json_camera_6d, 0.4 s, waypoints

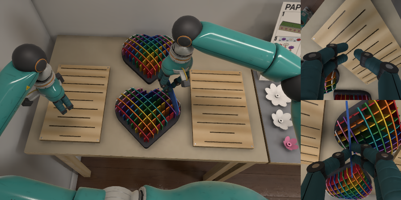R 67 -48 762, -8 49 87, -95 21 -21, 0, tips 0 -8 145, 12 6 146, -12 7 146. L -280 13 753, -1 45 89, -68 -66 32, 10, tips 0 14 146, 12 -13 146, -12 -13 147. Base. Camera 819, 1 -46 -89
{"right": {"position": [0.067, -0.048, 0.762], "rotation": [0.285, 0.848, -0.446, -0.955, 0.210, -0.210], "gripper": 0.000, "thumb": [0.000, -0.008, 0.145], "index": [0.012, 0.006, 0.146], "middle": [-0.012, 0.007, 0.146]}, "left": {"position": [-0.280, 0.013, 0.753], "rotation": [-0.730, 0.604, -0.319, -0.683, -0.656, 0.322], "gripper": 0.010, "thumb": [0.000, 0.014, 0.146], "index": [0.012, -0.013, 0.146], "middle": [-0.012, -0.013, 0.147]}, "base": [0.000, 0.000, 0.000]}

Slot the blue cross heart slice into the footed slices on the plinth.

{"right": {"position": [0.022, -0.036, 0.765], "rotation": [0.670, 0.661, -0.339, -0.739, 0.551, -0.387], "gripper": 0.000, "thumb": [0.000, 0.011, 0.134], "index": [0.012, -0.010, 0.138], "middle": [-0.012, -0.007, 0.139]}, "left": {"position": [-0.280, 0.013, 0.753], "rotation": [-0.730, 0.605, -0.317, -0.683, -0.656, 0.322], "gripper": 0.010, "thumb": [0.000, 0.014, 0.146], "index": [0.012, -0.013, 0.146], "middle": [-0.012, -0.012, 0.146]}, "base": [0.000, 0.000, 0.000]}
